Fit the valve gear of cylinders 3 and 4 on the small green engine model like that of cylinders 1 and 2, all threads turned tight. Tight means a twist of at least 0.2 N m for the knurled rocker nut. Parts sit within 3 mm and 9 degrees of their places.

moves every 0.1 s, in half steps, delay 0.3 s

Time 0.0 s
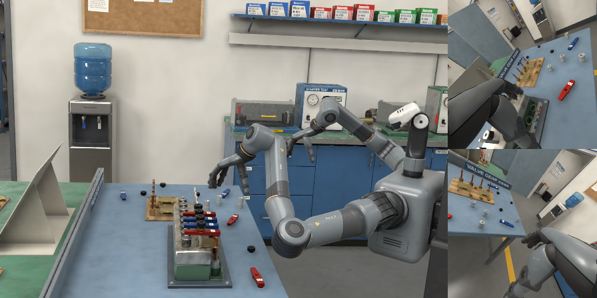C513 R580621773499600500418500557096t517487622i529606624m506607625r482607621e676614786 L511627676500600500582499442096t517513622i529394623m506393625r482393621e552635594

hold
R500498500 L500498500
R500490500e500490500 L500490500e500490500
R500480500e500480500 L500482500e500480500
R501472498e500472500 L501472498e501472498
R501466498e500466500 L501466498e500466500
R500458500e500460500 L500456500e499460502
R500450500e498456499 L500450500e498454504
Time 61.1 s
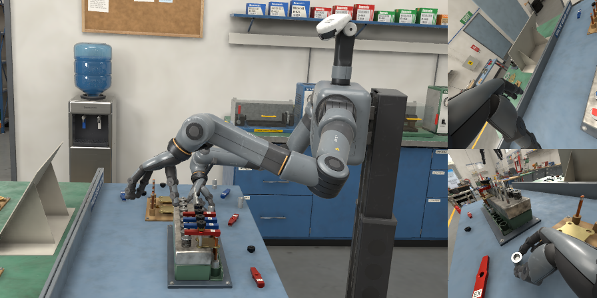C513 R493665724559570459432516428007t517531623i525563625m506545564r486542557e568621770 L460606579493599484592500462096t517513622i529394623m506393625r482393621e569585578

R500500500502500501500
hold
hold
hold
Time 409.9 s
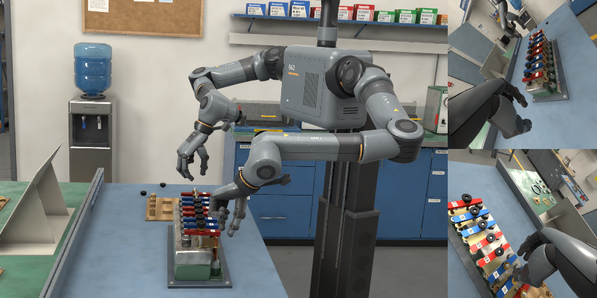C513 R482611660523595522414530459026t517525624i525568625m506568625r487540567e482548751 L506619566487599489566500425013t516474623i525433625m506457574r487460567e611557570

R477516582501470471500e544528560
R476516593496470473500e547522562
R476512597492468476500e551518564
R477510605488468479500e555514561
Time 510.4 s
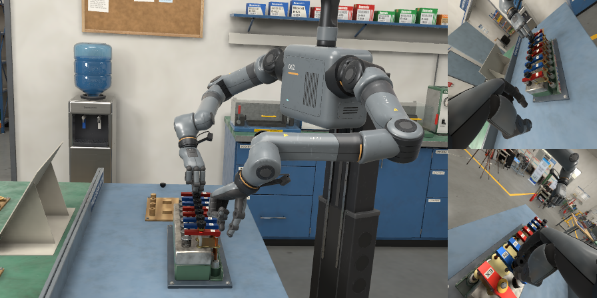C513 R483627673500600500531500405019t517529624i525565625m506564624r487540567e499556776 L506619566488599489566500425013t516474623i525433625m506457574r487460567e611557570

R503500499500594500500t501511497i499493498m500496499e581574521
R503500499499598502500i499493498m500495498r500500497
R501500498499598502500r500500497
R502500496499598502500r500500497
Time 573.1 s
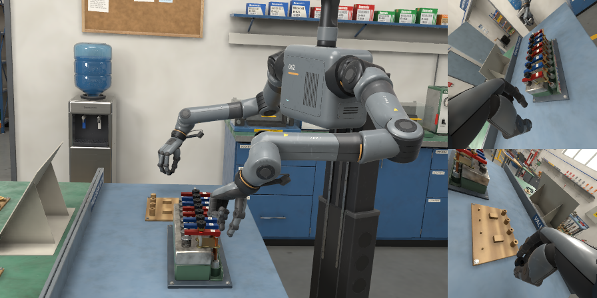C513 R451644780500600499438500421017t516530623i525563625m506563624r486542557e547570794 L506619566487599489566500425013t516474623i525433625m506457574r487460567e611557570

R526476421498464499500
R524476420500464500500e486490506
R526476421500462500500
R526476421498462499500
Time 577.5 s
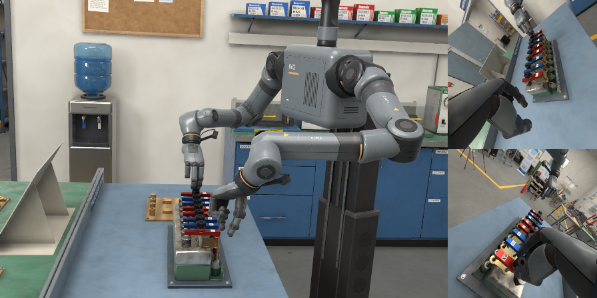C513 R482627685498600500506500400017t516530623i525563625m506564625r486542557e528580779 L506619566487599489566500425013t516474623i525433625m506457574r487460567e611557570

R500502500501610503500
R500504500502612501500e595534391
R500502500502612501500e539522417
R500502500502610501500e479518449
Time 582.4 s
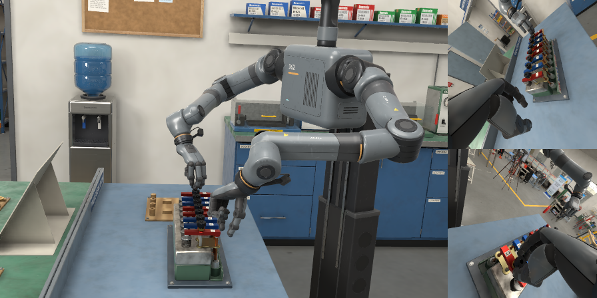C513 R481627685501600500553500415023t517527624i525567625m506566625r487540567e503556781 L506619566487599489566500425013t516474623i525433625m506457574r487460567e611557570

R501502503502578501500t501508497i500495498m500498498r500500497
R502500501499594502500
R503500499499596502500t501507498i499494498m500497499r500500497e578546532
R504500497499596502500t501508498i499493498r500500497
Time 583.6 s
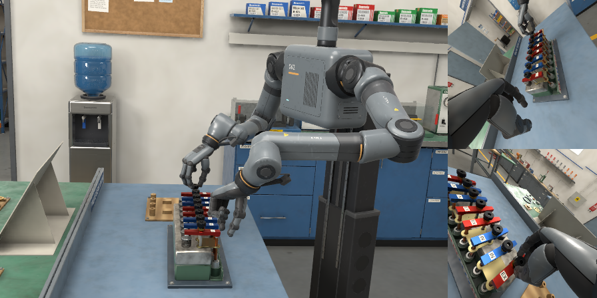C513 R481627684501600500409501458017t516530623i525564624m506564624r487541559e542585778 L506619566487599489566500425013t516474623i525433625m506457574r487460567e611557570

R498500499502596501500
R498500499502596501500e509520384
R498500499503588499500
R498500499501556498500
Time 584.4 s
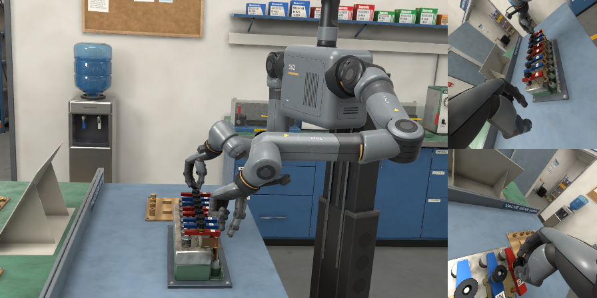C513 R481627684501600500431501573017t516530623i525564624m506563624r487542556e553600735 L506619566487599489566500425013t516474623i525433625m506457574r487460567e611557570

Rt500503500i500499500m500499500
R500500500500498500500t499499500i500500499m500501500r500499500
R499500502500496500500t500498500i500501500m500501500
R500500500500488500500t500498500i500502500m500502500
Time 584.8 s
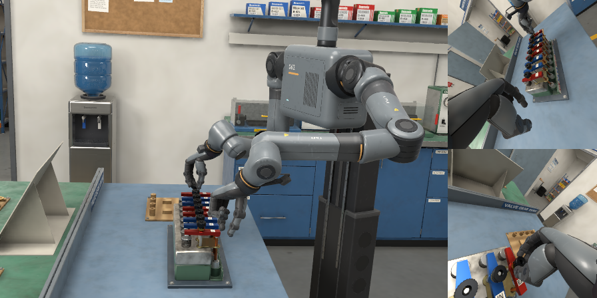C513 R481627684501600500431501572018t516530623i525564624m506564624r486543556e553600734 L506619566487599489566500425013t516474623i525433625m506457574r487460567e611557570

R500500500500456500500
R502500501500422500500i500501500e491492594
R501500503500406500500
R503500504500404500500i500499500m500501500
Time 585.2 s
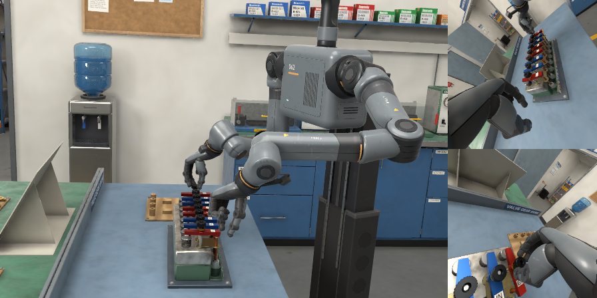C513 R481627684501600500425501566022t516527623i525566624m506565624r487542556e553600736 L506619566487599489566500425013t516474623i525433625m506457574r487460567e611557570

R503500504498404499500t500499500i500500501r500499503e475460613
R502500501498404499500i500501500
R500500500498404499500r500499504
R499498502498404499500i500500499r500500502
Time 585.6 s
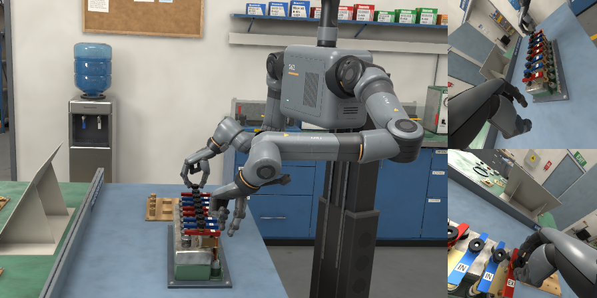C513 R481627684500600501400500503023t516527623i525566624m506566624r487542556e550596757 L506619566487599489566500425013t516474623i525433625m506457574r487460567e611557570

R499498502498404499500t501500500r500500503e417412581
R499498502498402499500m500501500r500499504
R497498501499402497500r500499504
R497498501499404497500i500501501
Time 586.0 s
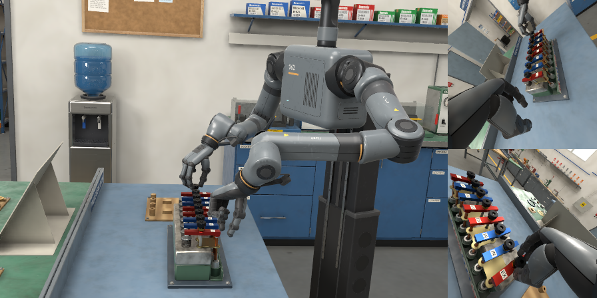C513 R481627684500600501423501436024t516526623i525567624m506567624r487541560e541584779 L506619566487599489566500425013t516474623i525433625m506457574r487460567e611557570

R495498502498404499500e400406495
R495498502498404499500r500500501
R496498500499406497500e431472459
R496496498499410497500r500500501
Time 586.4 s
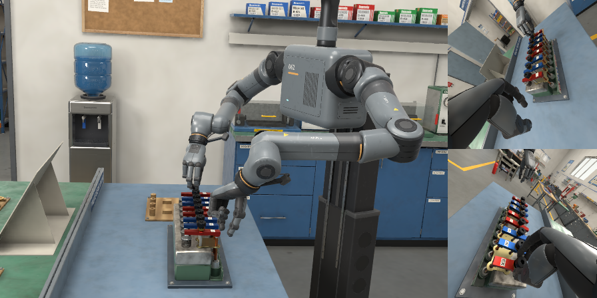C513 R482627685500600501486501401025t517526623i525568625m506568624r487540565e518561789 L506619566487599489566500425013t516474623i525433625m506457574r487460567e611557570

R499496497499442497500r500500501
R499496497499478497500
hold
R502498501r500500501
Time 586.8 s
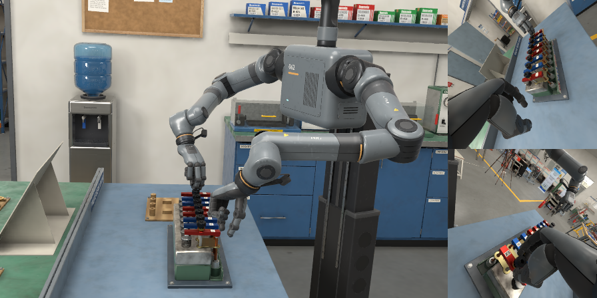C513 R481627685500600500550500413025t517526623i525568625m506568624r487540566e503554782 L506619566487599489566500425013t516474623i525433625m506457574r487460567e611557570

hold
hold
R498500499500502500500t500504500i499494499m500495500
hold
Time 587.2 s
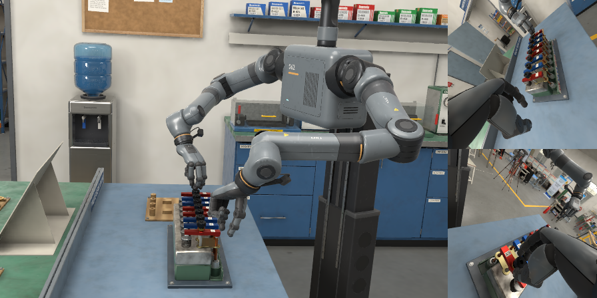C513 R481627685501600500554500416025t517526623i525568625m506568624r487540566e501554780 L506619566487599489566500425013t516474623i525433625m506457574r487460567e611557570

R500500500500506500500t500504500i499494500m500495500
R501500503502516501500t500499500i500499500m500499500
R499500502502548501500t501504499i500498499m500499499r500500499
R499502502502578501500t501509498i500496498m500496498r500500497
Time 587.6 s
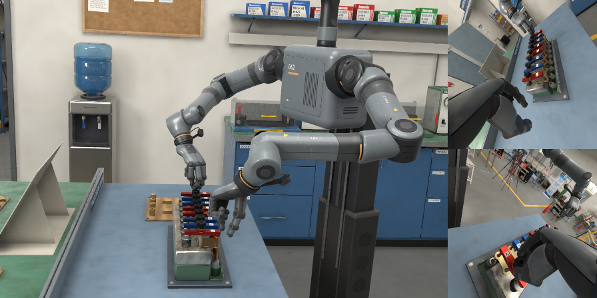C513 R481627685501600500553500415019t517529623i525565625m506564625r487540567e502554781 L506619566487599489566500425013t516474623i525433625m506457574r487460567e611557570

R501502503499590502500t501511497i500494498m500495498
R502500501497592501500m500495498r500500497e573544532
R503500499499594502500i499493498m500494498r500500497
R503500499499596502500r500500497
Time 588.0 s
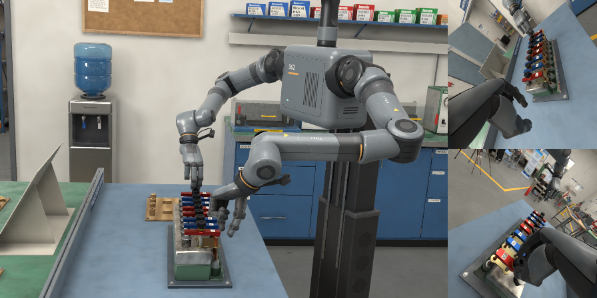C513 R481627685501600502513502401018t517530623i525565624m506564624r487540565e506553786 L506619566487599489566500425013t516474623i525433625m506457574r487460567e611557570

R501500498499598502500r500500497
R501500498501598503500r500500497
R501500498501596503500
R501500498502596501500r500501498
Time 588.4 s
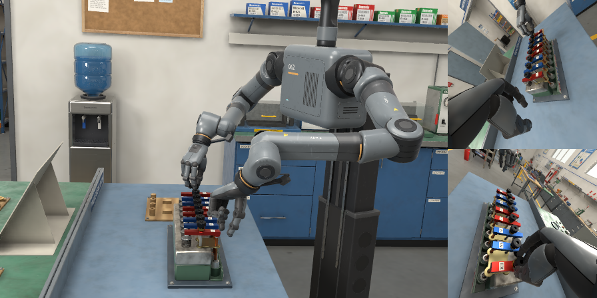C513 R481627685501600500446501416017t516530623i525565624m506563624r487540561e524567789 L506619566488599489566500425013t516474623i525433625m506457574r487460567e611557570

R498500499502598501500
R499500497502596501500e539558394
R499500497502596501500t502511498m500496499r500501499
R498500499502596501500
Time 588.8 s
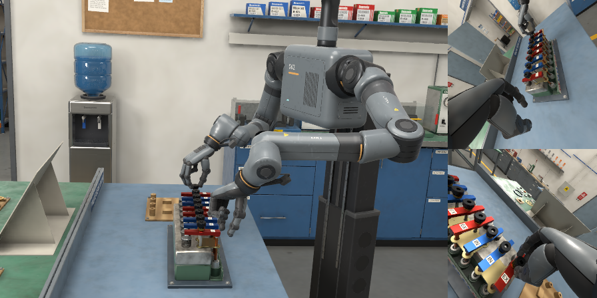C513 R481627684501600500404501473017t516530623i525564624m506563624r487541559e543587774 L506619566487599489566500425013t516474623i525433625m506457574r487460567e611557570

R498500499502598501500e513526381
R499500497502592501500t502512497i500496499r500501499
R501500498503560499500
R500500500501522498500
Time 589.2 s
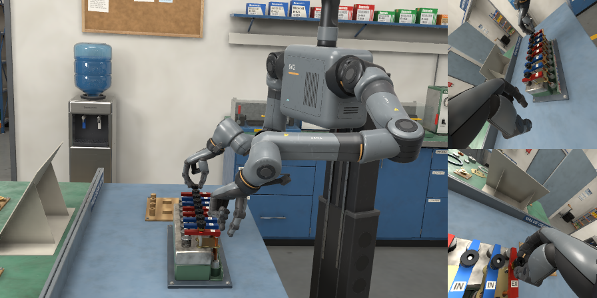C513 R481627684501600500410501544017t516529624i525564624m506562624r487542557e550598751 L506619566487599489566500425013t516474623i525433625m506457574r487460567e611557570

hold
R500500500500500500500
Rt502508498m500496498
Rt500503499i500498499m500499499
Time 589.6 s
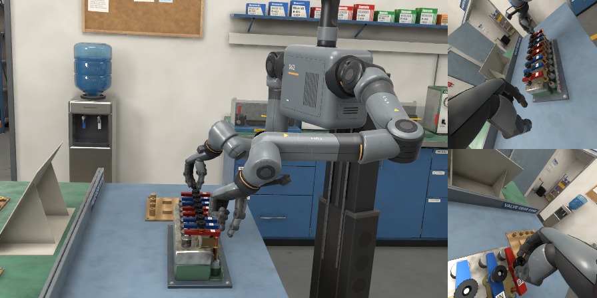C513 R481627684501600500431500573017t516530623i525564624m506563625r486543557e551600735 L506619566487599489566500425013t516474623i525433625m506457574r487460567e611557570

R498500499500498500500t500499500i500501500m500501500
R500500500500496500500t500499500m500501500
R500500500500490500500t500499500i500502500m500502500
R500500500500460500500t500498500i500503500m500503500
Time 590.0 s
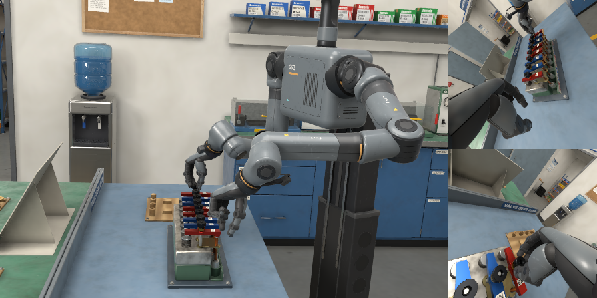C513 R481627684501600500431500573018t516529623i525564624m506564624r486543557e551600735 L506619566487599489566500425013t516474623i525433625m506457574r487460567e611557570

R499500502500424500500t500498500e489490593
R503502504500408500500i500501500
R503500504498404499500m500501500r500499504
R503500504499402497500e471458615
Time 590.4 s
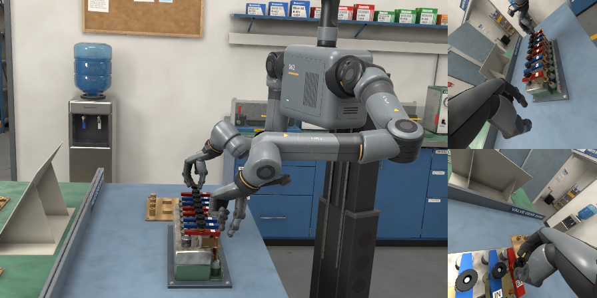C513 R481627684501600501417500556023t516527623i525567624m506566625r486543557e551599740 L506619566487599489566500425013t516474623i525433625m506457574r487460567e611557570

R501500503498402499500t501499500r500498506
R500500500498404499500r500499505
R500498500498404499500r500499505
R499498502498402499500e419410580
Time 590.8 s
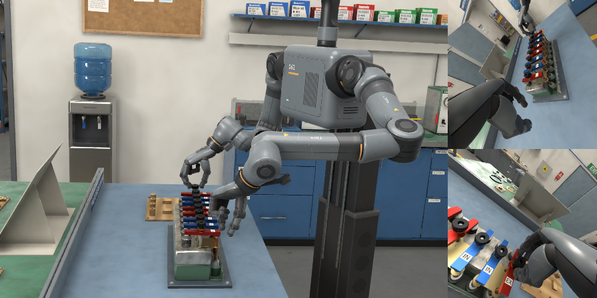C513 R481627684501600501401501487025t516526623i525568624m506568625r487542560e547593764 L506619566487599489566500425013t516474623i525433625m506457574r487460567e611557570

R499498502498404499500r500500502
R496498503498404499500
R497498501498404499500r500500501
R495498502499404497500e397398495
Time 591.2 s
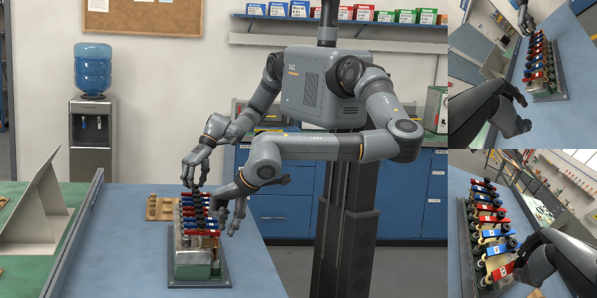C513 R482627684500600501435501424026t517525623i525568624m506568625r487540566e534578784 L506619566487599489566500425013t516474623i525433625m506457574r487460567e611557570

R493498501501408498500
R496498500499408497500
R497496501499406497500
R501496498499434497500
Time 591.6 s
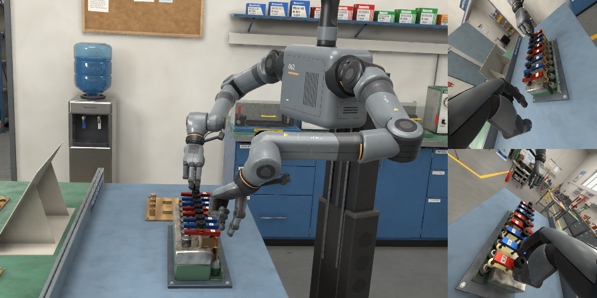C513 R481628685500600501501501400026t517525623i525568624m506568625r487540567e512556789 L506619566487599489566500425013t516474623i525433625m506457574r487460567e611557570

R501496498499474497500
hold
R500498500500500500500
R500500500t500502500m500498500
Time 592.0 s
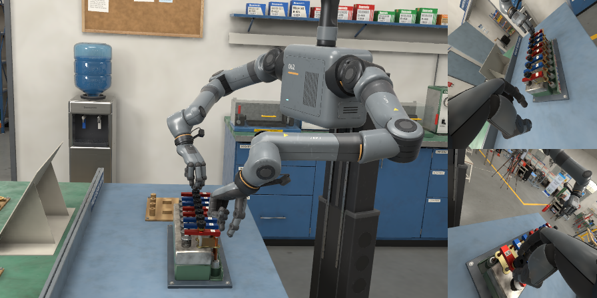C513 R481627685500600500553500415026t517525623i525568624m506568625r487540567e500551781 L506619566488599489566500425013t516474623i525433625m506457574r487460567e611557570

Rt500505500i500496500m500495500
R500500500500502500500m500495500
R500500500500506500500t500504500i500496500m500498500
R499500502500512500500t500501500i500501500
